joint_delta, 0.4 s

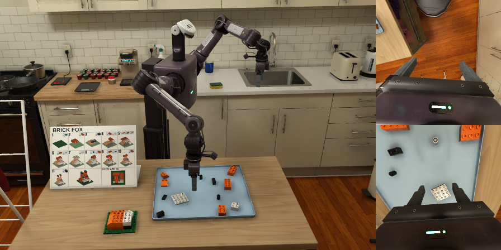R joints 9 117 -41 101 -55 20 -101, 313 -578 95, 0 0 -100, 28 -96 0, 70. L joints 148 15 -131 88 -74 55 150, 498 118 354, 0 0 -100, 0 100 0, 110. Torso joints 754. Base. Camera 674 -1755 993, -28 85 -44, 95 30 -2

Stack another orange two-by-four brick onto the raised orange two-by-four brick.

R311407815505375427594500 L500500500501500500501500 B500500500
